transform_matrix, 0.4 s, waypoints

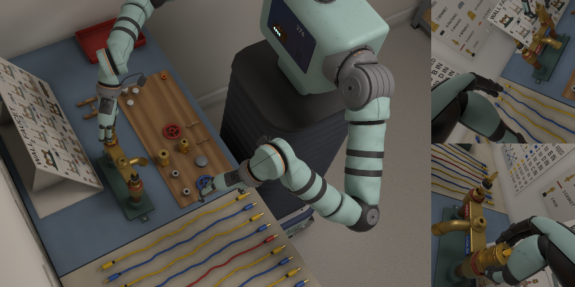R 562 -67 177, 0 -1 -100, 66 75 -1, 33, tips 13 17 104, 20 62 105, 5 62 105. L 410 254 245, 0 0 -100, -94 34 0, 81, tips 13 10 103, 18 -89 104, 3 -90 105. Base. Camera 813 694 1458, -32 -40 -86, -86 50 9
right matrix: -0.747 0.665 -0.002 0.562 0.665 0.747 -0.014 -0.067 -0.008 -0.012 -1.000 0.177; gripper: 0.033; thumb: 0.013 0.017 0.104; index: 0.020 0.062 0.105; middle: 0.005 0.062 0.105
left matrix: -0.340 -0.940 -0.002 0.410 -0.940 0.340 0.001 0.254 0.000 0.002 -1.000 0.245; gripper: 0.081; thumb: 0.013 0.010 0.103; index: 0.018 -0.089 0.104; middle: 0.003 -0.090 0.105
base: 0.000 0.000 0.000

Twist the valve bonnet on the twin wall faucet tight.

right matrix: -0.999 -0.051 -0.001 0.564 -0.051 0.999 0.000 -0.066 0.001 0.000 -1.000 0.178; gripper: 0.012; thumb: 0.013 0.021 0.104; index: 0.020 0.057 0.105; middle: 0.005 0.057 0.105
left matrix: -0.340 -0.940 -0.002 0.411 -0.940 0.340 0.001 0.254 -0.001 0.002 -1.000 0.245
